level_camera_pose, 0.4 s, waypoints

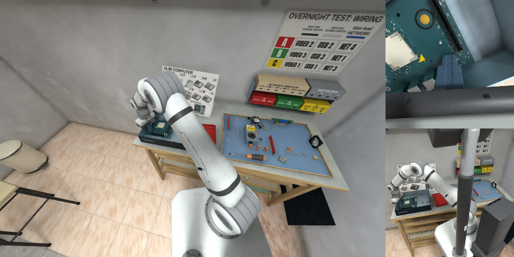R -282 652 542, 0 100 0, -59 0 -81, 0. Base. Camera 1536, 0 76 65, 100 0 0
R430663386500600500441500419000 B500500500

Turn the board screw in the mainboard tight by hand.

R430662386501600500492500400000
